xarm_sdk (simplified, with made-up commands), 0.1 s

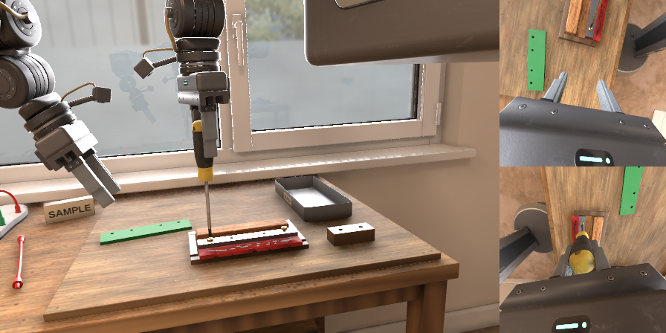R 499 70 944, 0 0 -100, 99 -10 0, 33. L 560 221 885, -18 -45 -88, -93 36 0, 56. Camera -40 326 1048, 82 -52 -23, -54 -84 -5
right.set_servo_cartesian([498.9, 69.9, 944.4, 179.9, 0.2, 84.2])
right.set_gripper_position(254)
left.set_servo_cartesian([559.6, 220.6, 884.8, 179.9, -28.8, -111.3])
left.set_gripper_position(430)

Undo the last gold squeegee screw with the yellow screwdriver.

right.set_servo_cartesian([497.2, 70.1, 943.6, 180.1, 0.0, 63.2])
right.set_gripper_position(9)
left.set_servo_cartesian([559.5, 220.5, 884.7, 179.9, -28.8, -111.3])
